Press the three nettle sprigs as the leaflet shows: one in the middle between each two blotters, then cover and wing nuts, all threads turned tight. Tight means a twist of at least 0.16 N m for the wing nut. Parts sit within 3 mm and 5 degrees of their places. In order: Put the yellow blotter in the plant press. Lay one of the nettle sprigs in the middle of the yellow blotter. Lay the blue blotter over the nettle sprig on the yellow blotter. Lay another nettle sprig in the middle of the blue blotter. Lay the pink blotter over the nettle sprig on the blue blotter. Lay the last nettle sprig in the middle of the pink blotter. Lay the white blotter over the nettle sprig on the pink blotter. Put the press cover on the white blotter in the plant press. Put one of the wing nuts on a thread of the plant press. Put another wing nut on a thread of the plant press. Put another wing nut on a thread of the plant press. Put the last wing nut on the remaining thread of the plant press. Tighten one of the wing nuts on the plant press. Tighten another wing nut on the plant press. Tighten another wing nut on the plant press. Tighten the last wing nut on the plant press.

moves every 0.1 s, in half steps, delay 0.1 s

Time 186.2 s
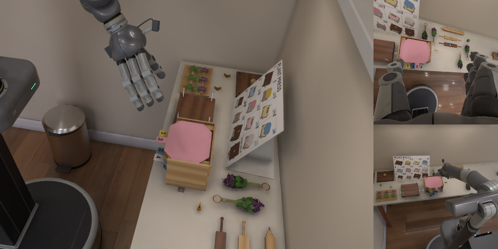C546 R488646429555579473487475404152t500408676i530590678m500590678r470590678e365543436

hold
Ri500503499r500503499
Ri500513494r500513494
Ri500520490r500520490
Ri500528482r500528482
Ri500522485r500522485
Ri500515489r500515489
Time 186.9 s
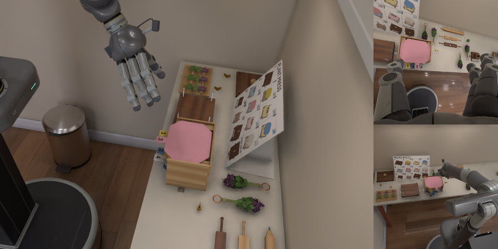C546 R488646429555579473488475404152t500407676i530613666m500590678r470613666e365543436

Ri500508494r500508494
hold
hold
B497500504
B488500515
B477499531
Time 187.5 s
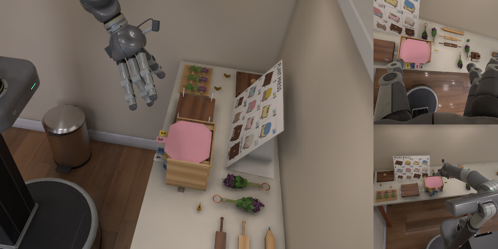C546 R488646429555579473488475404152t500407676i530624658m500590678r470624658e364543436

R492496503 B466499545
R495496505 B458498555
B452497563
B448497568
R498500500 B447497568
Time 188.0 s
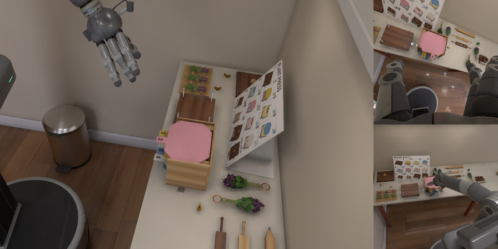C546 R471646453559579482503476403152t500407676i530623658m500590678r470623658e345543440

B448497567
B452497562
B459498553
B468498541
R504502497 B478499528
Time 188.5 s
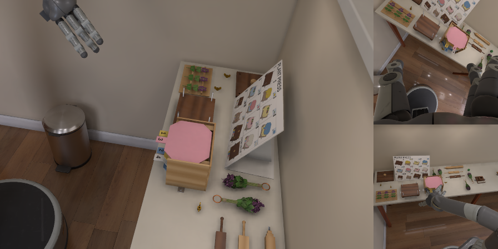C546 R431646485562579498529475407152t500407676i530623658m500590678r470623658e317543439

B490499513
R506502497
hold
hold
hold
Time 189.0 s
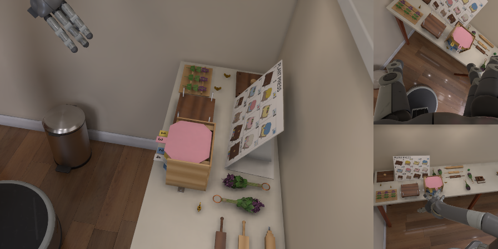C546 R424646490561579501534475409152t500407676i530623658m500590678r470623658e311543438

hold
hold
hold
hold
R527532494502496502500t500506500m500494500 B500500500
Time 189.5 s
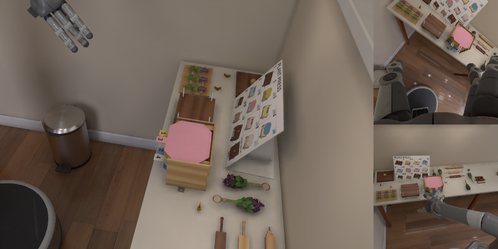C546 R423646490561579501534475409152t500407676i530623658m500590678r470623658e311543438

R555566490507492503500t500512500m500488500
R569582488509492505500m500489500
R566578484508492503500t500510499m500490499
R564574481510492501500t500508499m500490499
R566574478512492498500t500507500m500489500
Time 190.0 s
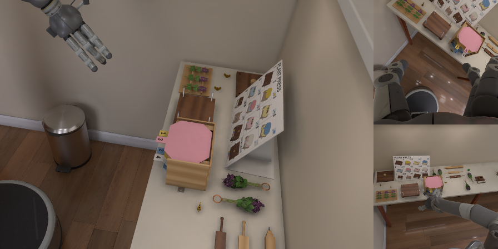C546 R436662488559580509540481410135t500419676i530623658m500577678r470623658e326546445

R567572476514494496500t500507500m500488500
R565570472515496494500t500507500m500487500
R556564466519498489500t500507500m500488500e570536534
R549558460522500483500t500508500m500488500e566538535
R536550458521504477500t500508500m500488500
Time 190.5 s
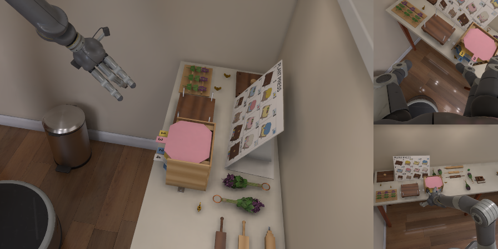C546 R454682481561576522544491411106t500430676i530623658m500559678r470623658e348554452

R522544456520508473500t500509500m500488500
R508538458518510469500t500509500m500488500
R500538458515512467500t500510500m500488500
R494540460515512467500t500510500m500488500
R489542463513512468500t500510500m500488500
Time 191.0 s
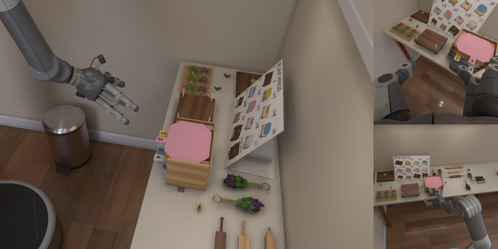C546 R459693471577557530538498407081t500440676i530623658m500544678r470623658e365566460

R484544462511512466500t500509500m500488500e587584487
R483548464511512466500t500511500m500488500e596596452
R483552466511514468500t500512500m500488500e597608419
R483554466511514468500t500512500m500495500e591622406
R486540476508508475500t500513500m500495500e564600426
